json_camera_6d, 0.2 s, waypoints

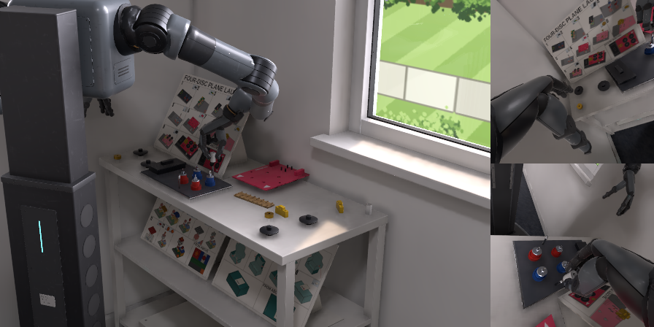R -105 -29 2275, 0 94 34, -98 -6 16, 10, tips 17 32 123, 24 58 125, 6 59 124, -13 42 60. L -497 -158 2341, 0 94 34, -63 26 -73, 96, tips 17 13 122, 29 -106 123, 6 -107 125, -18 -107 121. Base. Camera 849, 0 -94 -34
{"right": {"position": [-0.105, -0.029, 2.275], "rotation": [-0.173, 0.333, -0.927, -0.985, -0.061, 0.162], "gripper": 0.010, "thumb": [0.017, 0.032, 0.123], "index": [0.024, 0.058, 0.125], "middle": [0.006, 0.059, 0.124], "ring": [-0.013, 0.042, 0.060]}, "left": {"position": [-0.497, -0.158, 2.341], "rotation": [0.773, 0.217, -0.596, -0.634, 0.259, -0.729], "gripper": 0.096, "thumb": [0.017, 0.013, 0.122], "index": [0.029, -0.106, 0.123], "middle": [0.006, -0.107, 0.125], "ring": [-0.018, -0.107, 0.121]}, "base": [0.000, 0.000, 0.000]}

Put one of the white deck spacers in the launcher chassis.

{"right": {"position": [-0.105, -0.018, 2.279], "rotation": [-0.174, 0.334, -0.926, -0.985, -0.053, 0.165], "gripper": 0.000, "thumb": [0.017, 0.036, 0.122], "index": [0.025, 0.055, 0.124], "middle": [0.006, 0.057, 0.123], "ring": [-0.013, 0.042, 0.060]}, "left": {"position": [-0.496, -0.158, 2.341], "rotation": [0.773, 0.217, -0.596, -0.634, 0.259, -0.729], "gripper": 0.096, "thumb": [0.017, 0.013, 0.122], "index": [0.029, -0.106, 0.123], "middle": [0.006, -0.107, 0.125], "ring": [-0.018, -0.107, 0.121]}, "base": [0.000, 0.000, 0.000]}
